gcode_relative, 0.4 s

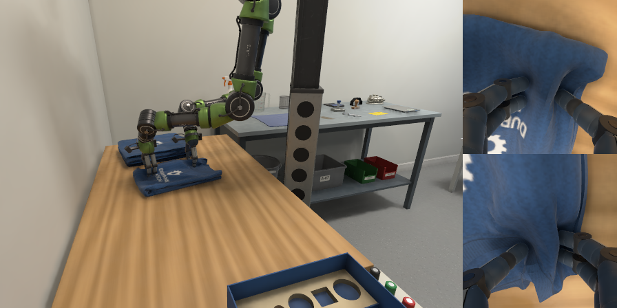R 353 101 824, 1 -1 -100, 54 -84 2, 30, tips 0 -22 146, 12 26 147, -12 25 147. L 500 232 825, 0 0 -100, 71 -71 0, 29, tips 0 25 146, 12 -21 147, -12 -22 146. Base. Camera -36 1163 1284, 18 -92 -35, -98 -19 0

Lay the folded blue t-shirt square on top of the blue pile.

T1 G91 G1 X-2.5 Y4.6 Z0.0 A0.0 B0.0 C0.0 S14.3
T1 M100 (thumb) 0.0 6.5 0.4
T1 M100 (index) 0.0 -4.3 0.3
T1 M100 (middle) 0.0 -3.5 0.1
T2 G91 G1 X-3.7 Y3.9 Z0.4 A0.0 B0.0 C0.0 S6.1
T2 M100 (thumb) 0.0 -4.7 0.3
T2 M100 (index) 0.0 6.4 -0.6
T2 M100 (middle) 0.0 4.8 0.2
